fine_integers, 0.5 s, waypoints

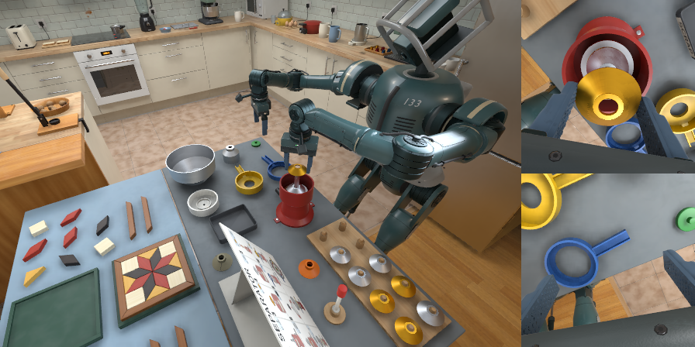R 400 -402 212, 1 0 -100, -20 -98 0, 110. L 442 -58 227, 0 -1 -100, 71 -70 1, 63. Base. Camera 863 500 779, -35 -69 -64, -88 48 -4
40013,-40211,21177,31238,-3103,95,11000,44216,-5840,22708,28902,12021,-45,6295,0,0,0

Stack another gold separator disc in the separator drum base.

40036,-40228,21174,31237,-3103,94,11000,44204,-5775,18554,28906,12022,-60,5319,-21,2,1
